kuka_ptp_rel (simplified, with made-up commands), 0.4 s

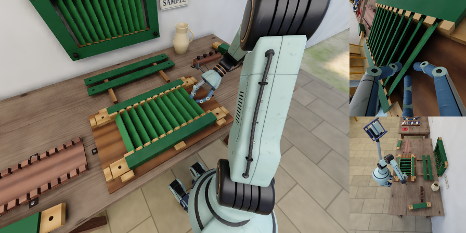R joints 48 24 104 41 86 27, 325 -171 38, 9 75 -66, -6 -65 -75, 29, tips 0 -23 146, 19 12 147, -19 11 147. Torso joints 194. Base. Head -37 56. Camera 34 168 517, 45 -33 -83, -60 -80 0

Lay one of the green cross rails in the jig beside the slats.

PTP_REL {A1 0.81, A2 0.07, A3 -1.38, A4 -0.52, A5 1.41, A6 0.36}
